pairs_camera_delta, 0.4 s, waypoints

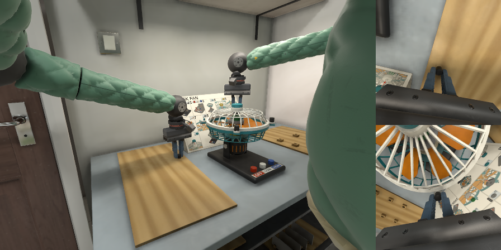R 224 -67 815, 4 97 26, -97 -3 26, 15. L -41 126 755, 3 97 26, -86 16 -48, 15. Base. Camera 1139, -3 -96 -26

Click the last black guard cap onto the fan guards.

R: position x=+0 y=+4 z=+1 rotation rx=+0.1 ry=+0.0 rz=-0.2 grip=+11 | L: position x=+0 y=+0 z=+0 rotation rx=+0.4 ry=+0.6 rz=+0.1 grip=-15 | base forward=+0 left=+0 turn_left=+0.0
